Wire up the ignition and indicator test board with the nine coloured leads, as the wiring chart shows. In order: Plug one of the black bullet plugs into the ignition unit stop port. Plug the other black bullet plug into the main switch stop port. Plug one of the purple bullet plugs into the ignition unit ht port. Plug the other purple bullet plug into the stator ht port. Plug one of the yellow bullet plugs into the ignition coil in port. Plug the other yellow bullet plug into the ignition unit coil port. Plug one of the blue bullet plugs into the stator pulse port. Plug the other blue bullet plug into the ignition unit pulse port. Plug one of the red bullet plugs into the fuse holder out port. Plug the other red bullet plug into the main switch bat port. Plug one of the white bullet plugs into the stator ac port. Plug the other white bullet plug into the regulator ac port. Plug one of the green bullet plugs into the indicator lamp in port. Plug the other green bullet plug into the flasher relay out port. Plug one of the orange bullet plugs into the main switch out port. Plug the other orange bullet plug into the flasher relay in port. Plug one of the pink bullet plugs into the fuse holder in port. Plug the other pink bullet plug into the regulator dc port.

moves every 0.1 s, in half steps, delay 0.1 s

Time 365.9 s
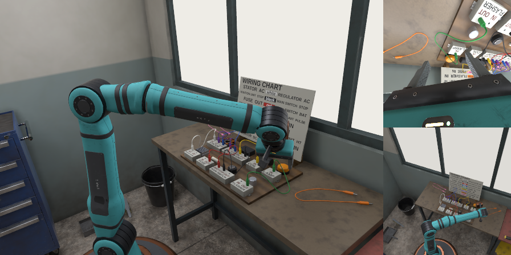C523 R563626460516589542407500536080

R572504488469460510500
R572504487469458508500
R571504487469458506500
R571504487468458503500
R571504487468458501500
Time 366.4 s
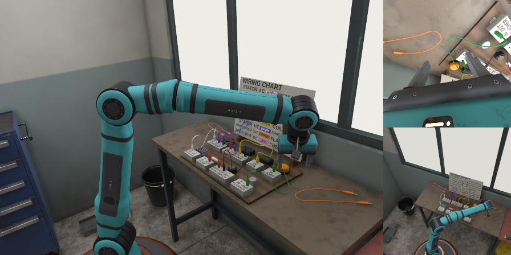C523 R577627458502597526400500510080

R571504487466458499500
R572502487466458499500
R572502487466458498500
R571502487466458496500
R570502487467458492500
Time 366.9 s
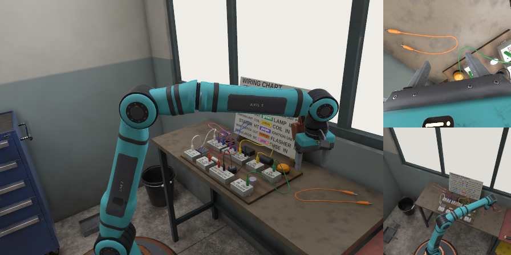C523 R589628456499600507401500485080

R572500486467460490500
R571500486468460488500
R570500487469460487500
R570500487469458485500
R570500488470458483500
